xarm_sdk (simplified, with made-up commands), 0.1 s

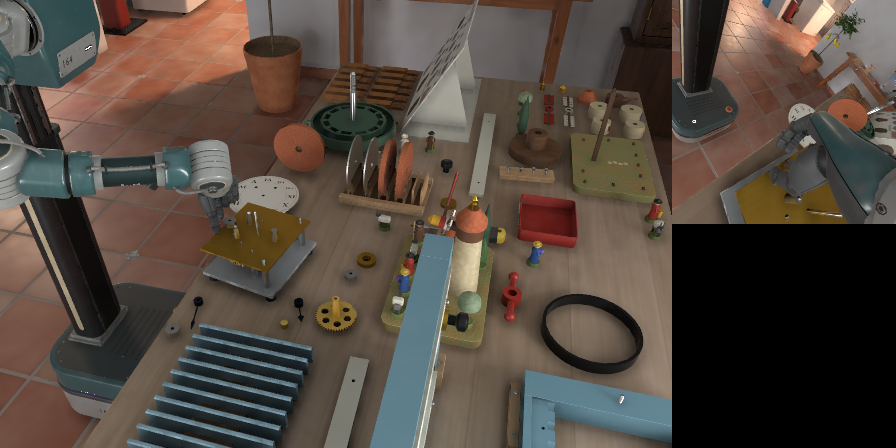R 484 -186 900, 0 1 -100, -44 90 1, 28, tips 15 25 124, 23 68 125, 6 69 125, -10 40 59, -21 40 53. Base. Camera 969 -1024 1622, -21 76 -62, 97 25 -2
arm.set_servo_cartesian([483.7, -186.2, 899.6, 179.5, 0.3, -154.2])
arm.set_gripper_position(252)
arm.move_thumb(15.3, 24.8, 124.0)
arm.move_index(23.5, 67.7, 125.5)
arm.move_middle(5.8, 68.8, 125.1)
arm.move_ring(-9.8, 40.1, 59.3)
arm.move_little(-21.5, 40.2, 53.2)
base.move(0.0, 0.0, 0.0)

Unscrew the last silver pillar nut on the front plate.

arm.set_servo_cartesian([485.3, -185.2, 899.3, 179.4, 0.1, -154.2])
arm.set_gripper_position(243)
arm.move_thumb(15.3, 25.8, 124.0)
arm.move_index(23.5, 66.7, 125.5)
arm.move_middle(6.8, 67.8, 125.1)
arm.move_ring(-9.8, 40.1, 66.3)
arm.move_little(-21.5, 39.2, 59.3)
